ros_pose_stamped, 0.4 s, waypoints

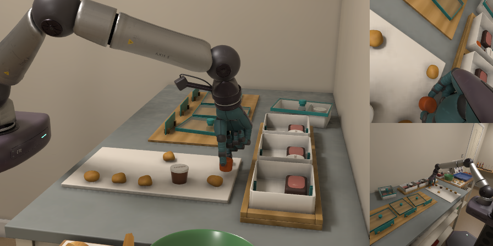R 652 27 899, 4 -34 -94, 13 94 -33, 15, tips 15 26 124, 15 68 125, 7 44 67, -10 41 60, -22 40 54. Base. Camera 800 -1045 1322, -21 93 -30, 97 22 0
pose: {position: {x: 0.6519, y: 0.0270, z: 0.8988}, orientation: {x: 0.060, y: 0.983, z: -0.170, w: 0.030}}
gripper: {position: 0.0145}
thumb: {thumb_x: 0.0153, thumb_y: 0.0262, thumb_z: 0.1245}
index: {index_x: 0.0150, index_y: 0.0678, index_z: 0.1253}
middle: {middle_x: 0.0067, middle_y: 0.0436, middle_z: 0.0672}
ring: {ring_x: -0.0100, ring_y: 0.0408, ring_z: 0.0602}
little: {little_x: -0.0217, little_y: 0.0405, little_z: 0.0544}
base: {forward: 0.0000, left: 0.0000, turn_left: 0.000}

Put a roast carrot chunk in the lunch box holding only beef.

pose: {position: {x: 0.6803, y: -0.0075, z: 0.9488}, orientation: {x: 0.122, y: 0.977, z: -0.171, w: 0.019}}
gripper: {position: 0.0007}
thumb: {thumb_x: 0.0152, thumb_y: 0.0319, thumb_z: 0.1235}
index: {index_x: 0.0160, index_y: 0.0627, index_z: 0.1242}
middle: {middle_x: 0.0066, middle_y: 0.0436, middle_z: 0.0671}
ring: {ring_x: -0.0102, ring_y: 0.0399, ring_z: 0.0607}
little: {little_x: -0.0204, little_y: 0.0402, little_z: 0.0552}
base: {forward: 0.0000, left: 0.0005, turn_left: 0.000}
